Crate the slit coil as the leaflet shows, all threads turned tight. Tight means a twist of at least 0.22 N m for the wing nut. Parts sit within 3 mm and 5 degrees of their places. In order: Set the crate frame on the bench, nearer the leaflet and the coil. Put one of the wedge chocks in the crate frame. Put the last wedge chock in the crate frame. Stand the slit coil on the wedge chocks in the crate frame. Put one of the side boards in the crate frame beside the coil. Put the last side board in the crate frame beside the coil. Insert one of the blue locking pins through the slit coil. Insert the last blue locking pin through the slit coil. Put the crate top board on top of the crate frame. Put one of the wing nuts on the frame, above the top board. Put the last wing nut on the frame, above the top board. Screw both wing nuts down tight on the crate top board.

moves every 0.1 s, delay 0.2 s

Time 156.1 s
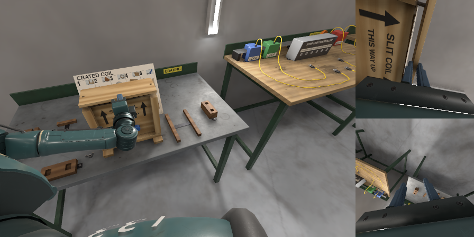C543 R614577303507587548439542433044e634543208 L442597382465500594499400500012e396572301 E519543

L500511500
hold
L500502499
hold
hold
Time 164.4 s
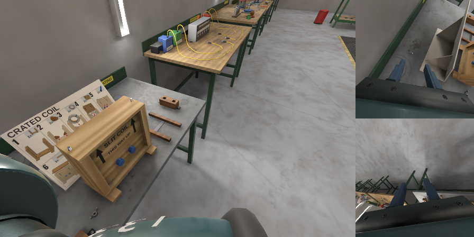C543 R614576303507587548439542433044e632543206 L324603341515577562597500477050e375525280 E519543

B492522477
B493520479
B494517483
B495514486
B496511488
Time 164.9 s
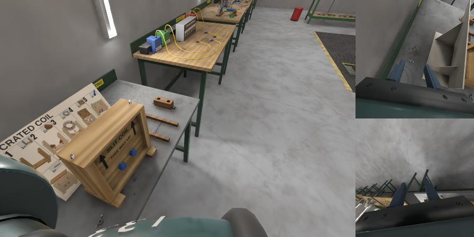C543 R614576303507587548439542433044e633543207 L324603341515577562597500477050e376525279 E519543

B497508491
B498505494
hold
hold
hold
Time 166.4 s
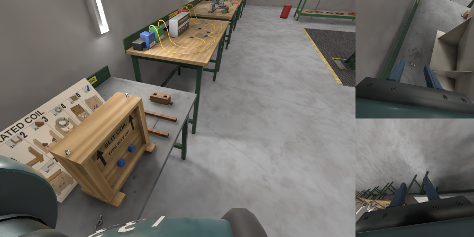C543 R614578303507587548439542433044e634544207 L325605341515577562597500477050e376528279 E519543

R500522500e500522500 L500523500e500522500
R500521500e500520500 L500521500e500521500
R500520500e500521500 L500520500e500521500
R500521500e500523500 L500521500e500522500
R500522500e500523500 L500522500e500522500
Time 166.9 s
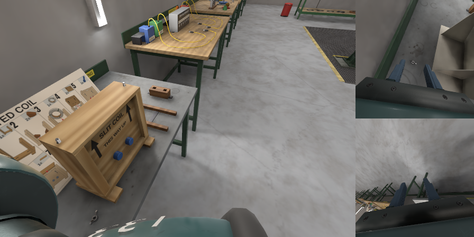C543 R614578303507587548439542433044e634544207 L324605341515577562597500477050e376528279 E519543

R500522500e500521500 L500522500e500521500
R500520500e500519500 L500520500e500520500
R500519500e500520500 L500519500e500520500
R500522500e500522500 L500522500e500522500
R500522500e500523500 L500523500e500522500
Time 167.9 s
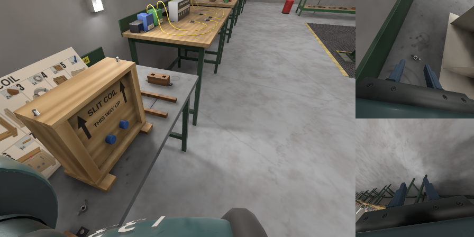C543 R614578303507587548439542433044e634545207 L324605342515577562597500477050e376528279 E519543

R500509500e500516501 L500509500e501511500
R500505500 L500503500
hold
hold
L500502500
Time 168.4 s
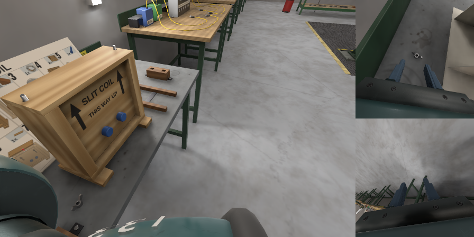C543 R614576303507587548439542433044e634543208 L324603341515577562597500477050e376525279 E519543

hold
hold
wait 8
L500501500
hold
hold
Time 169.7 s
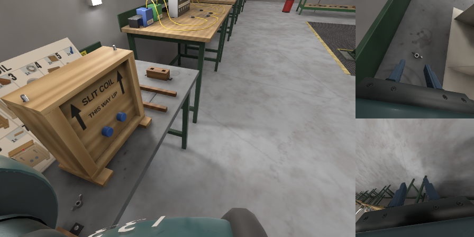C543 R614576303507587548439542433044e634543208 L324603341515577562597500477050e376526279 E519543

hold
L502505507
L505511514500501500500
L508517519
L509518520501501500500
L507515516501501500500
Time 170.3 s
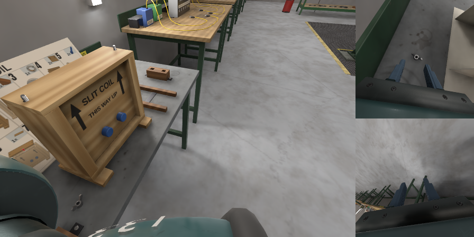C543 R614576303507587548439542433044e634543208 L326607346515577562597500476050e376530280 E519543

L504511512
L502509509
L502509507
L501506504
hold
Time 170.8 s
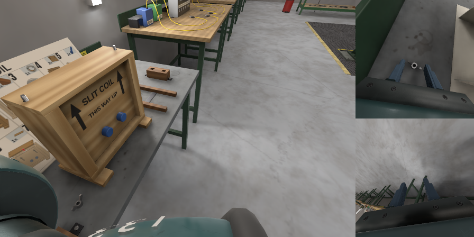C543 R614576303507587548439542433044e634543208 L328613352516577562597500475050e375539280 E519543

hold
hold
L500500501500500500460
L500500501500500500460
L500500500500500500460
L500500499500500500490
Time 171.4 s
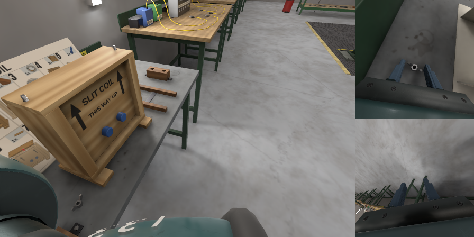C543 R614576303507587548439542433044e634543208 L328614353516576562597500476041e375540280 E519543

L500500500500500500490
L500500500500500500490
hold
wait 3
L499493497
L498487493
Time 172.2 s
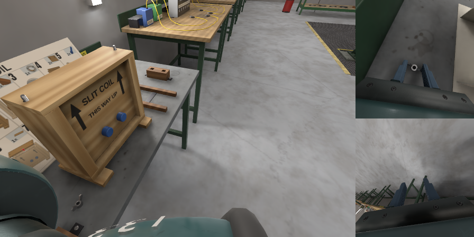C543 R614577303507587548439542433044e634543208 L329614353516576562597500475038e375539280 E519543

L497482488
L497481485
L497483487
L497488490
L498494495
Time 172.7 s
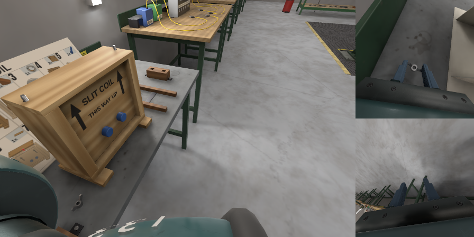C543 R614577303507587548439542433044e634543208 L327607348516576563597500475038e376529280 E519543

hold
hold
L500500500
R500497500 L500497499
R500492500e500492500 L500492500e501492501
R500487500e500485500 L500487500e500487502
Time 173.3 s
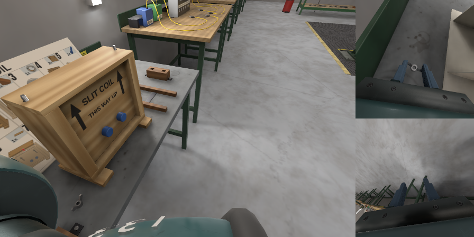C543 R614576303507587548439542433044e634543208 L327604346516576562597500475038e376527279 E519543

R500482500e500480499 L500482500e500481501
R500478500e500479500 L500478500e500478500
R500473500e500478501 L500474500e500475500
R500473500e500477501 L500472500e501474500
R500478500e500480500 L500477500e500478500
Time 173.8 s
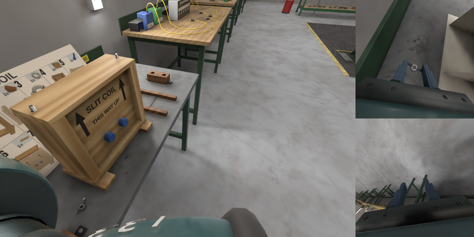C543 R614575303507587548439542433044e634543208 L327603346516576562597500475038e376526280 E519543

R500481500e500480500 L500480500e500481500
R500483500e500482500 L500483500e500483500
R500483500e500484500 L500484500e500484500
R500484500e500484500 L500484500e499484500
R500482500e500481500 L500482500e499481500
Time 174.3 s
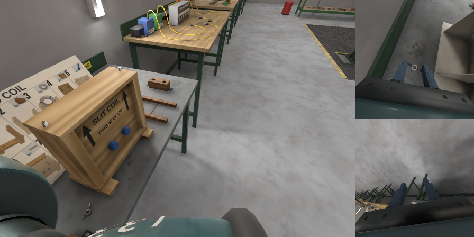C543 R614574303507587548439542433044e634541208 L327602346516576562597500475038e377524280 E519543

R500479500e500478499 L500479500e500479500
R500479500e500479500 L500479500e500480500
R500481500e500482500 L500481500e500482500
R500484500e500483500 L500484500e500483500
R500483500e500482499 L500483500e500482500
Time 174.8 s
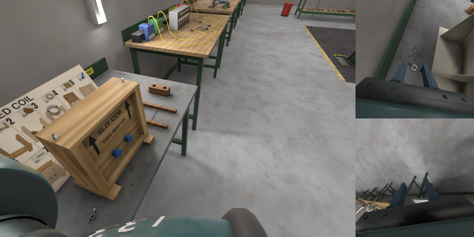C543 R614574303507587548439542433044e634541208 L327602346516576562597500475037e377524280 E519543

R500481500e500481500 L500481500e500481500
R500480500e500481500 L500480500e500480500
R500480500e500480500 L500480500e500480500
R500480500e500479500 L500479500e500479500
R500480500e500479499 L500480500e500480500
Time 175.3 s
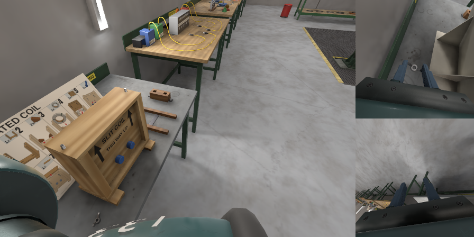C543 R614575304507587548439542433044e634542208 L327602346516576563597500475037e377524280 E519543

R500481500e500480499 L500481500e500481500
R500483500e500481499 L500483500e499483500
R500488500e500483499 L500487500e499486500
R500493500e500489499 L500494500
R500498500
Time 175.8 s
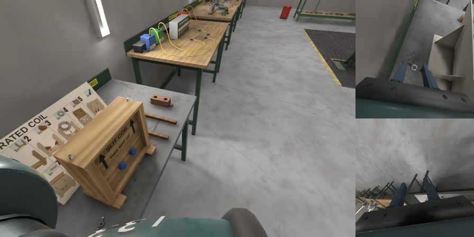C543 R614575304507587548439542433044e634542208 L327603346516576562597500475037e376526280 E519543

L500500500
hold
hold
hold
B500500501
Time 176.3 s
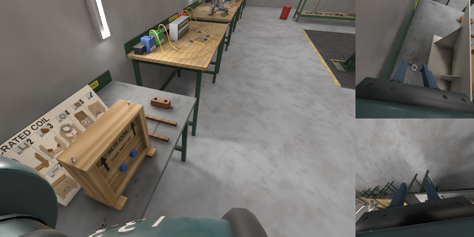C543 R614576303507587548439542433044e634543208 L327604346516576562597500475037e376527280 E519543

B500498506
B501496513
B502494520
B502492527
B503490534
B504489541
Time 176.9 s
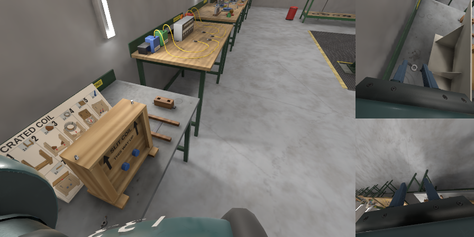C543 R614576303507587548439542433044e634543209 L327604346516576562597500475037e376527278 E519543

B504487547
B504485552
B505483557
B506482563
B507481568
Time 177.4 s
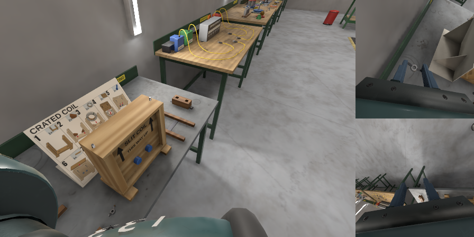C543 R614576304507587548439542433044e635543211 L327604346516576563597500475037e376527277 E519543

B507480572
B507479575
B507478578
B508477581
B508476583
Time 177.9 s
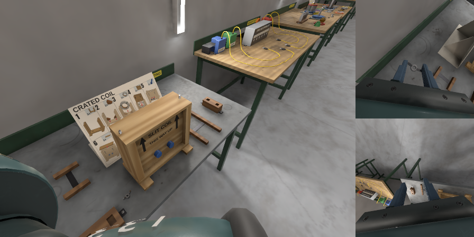C543 R614576304507587548439542433044e635543212 L327604346516576563597500475037e376527276 E519543

B508476585
B508476586
B509476586
B509476586
B508476585
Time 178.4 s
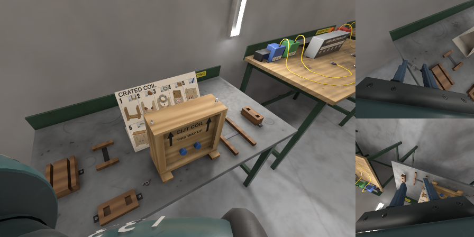C543 R614576304507587548439542433044e636543212 L327604346516576563597500475037e376527276 E519543

B508477583
B508477581
B507478579
B507479575
B507480571
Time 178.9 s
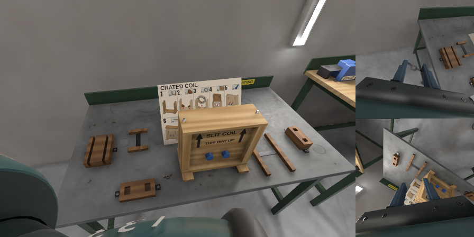C543 R614576303507587548439542433044e635543212 L327604346516576563597500475037e376527276 E519543

B506481567
B505482563
B505483558
B505485553
B504487547
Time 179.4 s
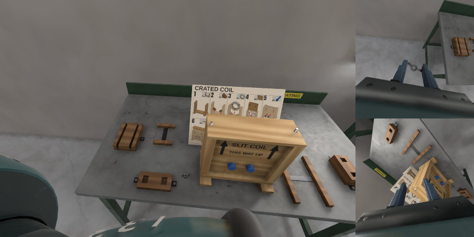C543 R614576304507587548439542433044e635543211 L327604346516576563597500475037e376527277 E519543

B504489541
B503490534
B502492527
B501494520
B501496514
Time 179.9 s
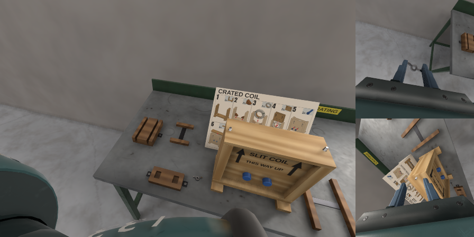C543 R614576303507587548439542433044e634543209 L327604346516576563597500475037e376527278 E519543

hold
hold
hold
hold
hold
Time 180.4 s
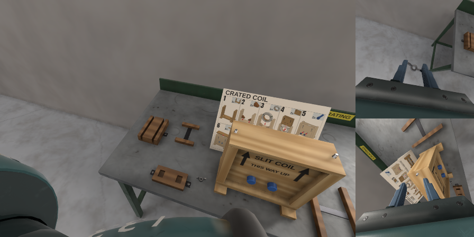C543 R614576303507587548439542433044e634543208 L327604346516576562597500475037e376527280 E519543

R497497497500497498500
R492493493499493495500
R486491491499489492500
R480492490499485489500
R471500492498482486500
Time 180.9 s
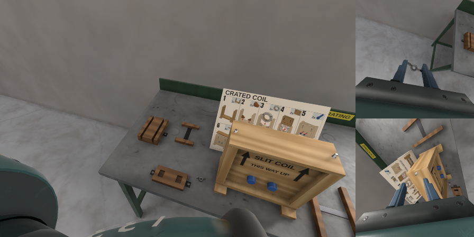C543 R612574302508587548446544428044e634542207 L327604346516576562597500475037e376527280 E519543

R463510495498480485500
R458521499498480485500
R457528503498481486503
R458532506498482488500
R459534507499484489500
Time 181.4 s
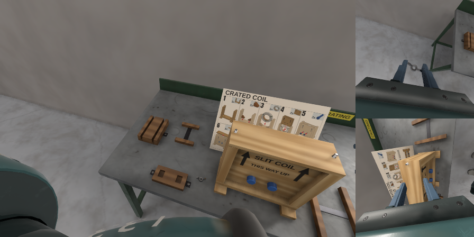C543 R594579299514586549486551415044e634547219 L327604346516576562597500475037e376527280 E519543

R460534507499485489500
R460534507499485489504
R460534508499485489500e481523544
R460534508499485489500
R461534508498485489500
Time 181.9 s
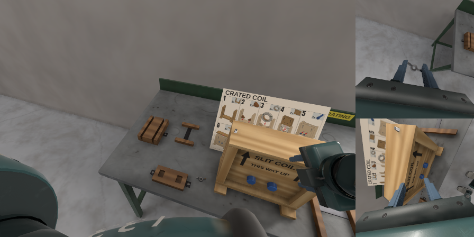C543 R572598303517584551523547415048e627560242 L327604346516576562597500475037e376527280 E519543

R460535507498485489500
R461534508499485489500
R461534508499484489503
R462535509499484489500
R462536510499485489500
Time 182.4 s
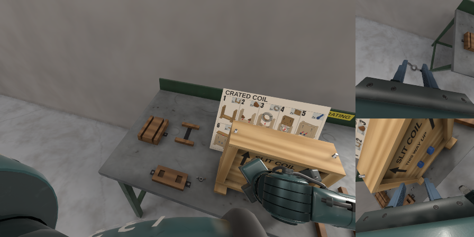C543 R551616307520582554554536424048e610572262 L327604346516576562597500475037e376527280 E519543

R464537511498485489500
R466538513498484489500
R470540516498483488500
R474542519499482488500
R480540520499483489500
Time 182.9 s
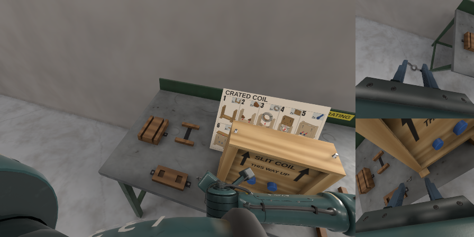C543 R532637314521579557580520443051e590580273 L327604346516576562597500475037e376527280 E519543

R487536520499485490500
R492528516499489492500
R495519511499493495500
R497510506499496497500
R500503502
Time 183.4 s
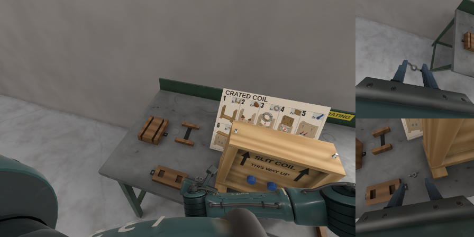C543 R523655323521576561594502466051e578583277 L327604346516576562597500475037e376527280 E519543

hold
hold
hold
hold
hold
R503505505
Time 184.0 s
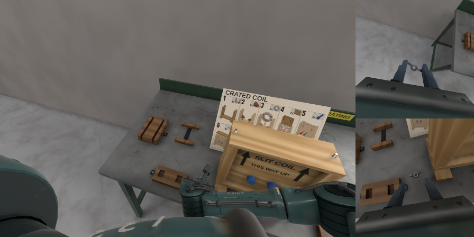C543 R523657324520577561595500468051e578583277 L327604346516576563597500475037e376527280 E519543

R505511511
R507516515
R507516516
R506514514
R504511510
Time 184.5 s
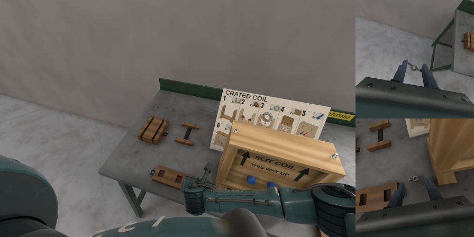C543 R526662330521577561595500468051e577584276 L327604346516576562597500475037e376527280 E519543

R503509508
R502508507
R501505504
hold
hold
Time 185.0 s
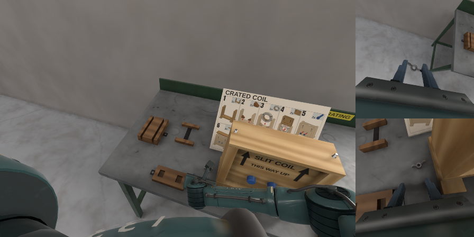C543 R528667334521577561595500468051e575586276 L327604346516576562597500475037e376527280 E519543

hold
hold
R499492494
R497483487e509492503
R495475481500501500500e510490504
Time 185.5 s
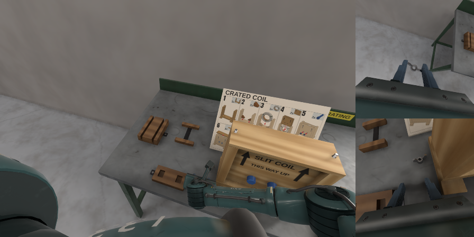C543 R527666333520577561595500468051e575585276 L327604346516576562597500475037e376527280 E519543

R494473478500504500494
R496477482502512499500
R499484489503519498486
R500487492503523497500
R501487493503523497500
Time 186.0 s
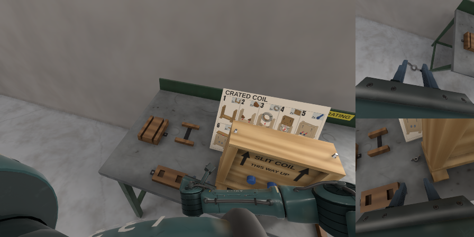C543 R525654324531575559589500454037e575584277 L327604346516576563597500475037e376527280 E519543

R500489492503520498500
R501491493503517498500
R500493495502513499500
R500495497501508499497
R500498499500504499497
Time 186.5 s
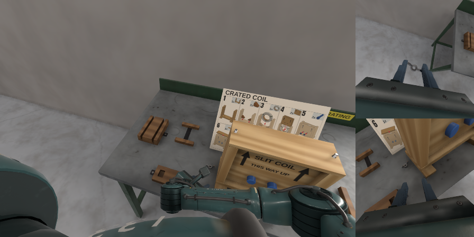C543 R525648320553570548567500426037e566588276 L327604346516576562597500475037e376527280 E519543

hold
hold
R500500500
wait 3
B501503496
B504509489
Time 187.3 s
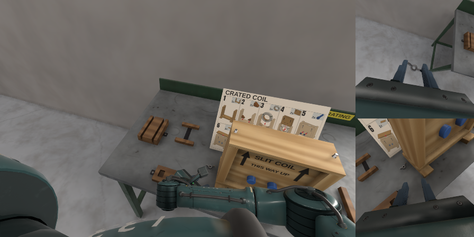C543 R525648320554570546565499424034e564588276 L327604346516576562597500475037e376527280 E519543

B508516482
B511521475
B513526469
B515530464
B516533460
